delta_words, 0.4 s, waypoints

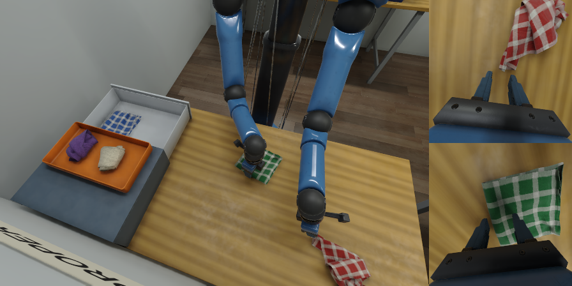R 131 851 399, 7 100 6, 61 -9 79, 51. L 322 819 150, 31 94 -14, -42 0 -91, 36. Base. Camera 885, -3 84 54, 100 4 0

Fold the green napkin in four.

R right 0 L right 25 down 35 near 9 tipaway 8 tipleft 18 close 4 B500500500
